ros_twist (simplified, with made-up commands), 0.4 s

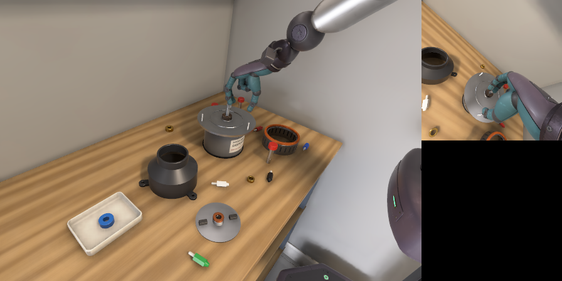R 551 -2 197, 1 -3 -100, 100 -6 1, 45, tips 15 17 124, 24 77 125, 7 76 126, -10 40 66, -21 39 59. Base. Camera 311 544 483, 42 -70 -58, -82 -56 8

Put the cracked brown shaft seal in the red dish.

twist: {linear: {x: 0.090, y: -0.056, z: 0.017}, angular: {x: 0.01, y: 0.04, z: 0.78}}
gripper: {position: 0.045}
thumb: {thumb_x: 0.000, thumb_y: 0.000, thumb_z: 0.000}
index: {index_x: 0.000, index_y: 0.000, index_z: 0.000}
middle: {middle_x: 0.000, middle_y: 0.000, middle_z: 0.000}
ring: {ring_x: 0.000, ring_y: 0.000, ring_z: 0.000}
little: {little_x: 0.000, little_y: 0.000, little_z: 0.000}
cmd_vel: {linear: {x: 0.000, y: 0.000}, angular: {z: 0.000}}
